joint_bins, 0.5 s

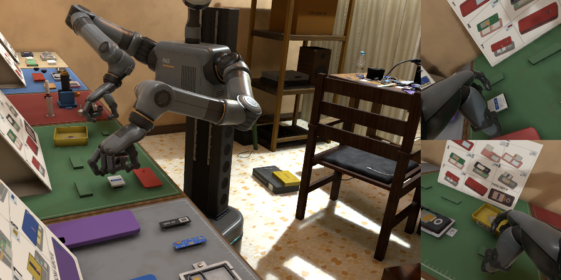R joints 109 61 -96 119 -110 68 -58, 502 -27 46, 11 32 -94, 88 -47 -6, 23, tips 17 20 107, 26 73 109, 6 44 75, -13 40 66. L joints 52 49 -29 79 60 -71 8, 728 286 30, 0 0 -100, -95 31 0, 30, tips 17 -14 108, 27 -78 109, 6 -44 75, -13 -40 67. Torso joints 464. Base. Camera 1321 948 450, -79 -52 -34, -56 82 6

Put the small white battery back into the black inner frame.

128 128 128 128 128 128 128 61 128 128 128 128 128 128 128 128 128 128 128 128 127 128 128 128 128 130 127 64 129 125 128 128 131 128 128 128 128 128 128 128 128 128 128 128
